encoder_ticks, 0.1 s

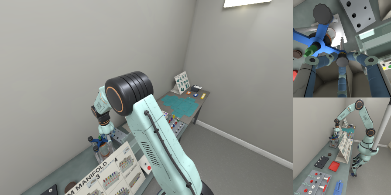R joints 0 27 101 0 47 143, 499 0 212, 0 0 -100, -80 -60 0, 23, tips 0 -19 146, 17 10 146, -17 10 146. Torso joints 309. Base. Camera 30 143 804, 57 -63 -53, -74 -67 0
2049,2360,3192,2051,2580,3670,23,0,-19,146,17,10,146,-17,10,146,309,0,0,2048

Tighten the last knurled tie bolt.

2049,2359,3194,2051,2579,3910,9,0,-13,143,9,6,142,-9,4,142,309,0,0,2048
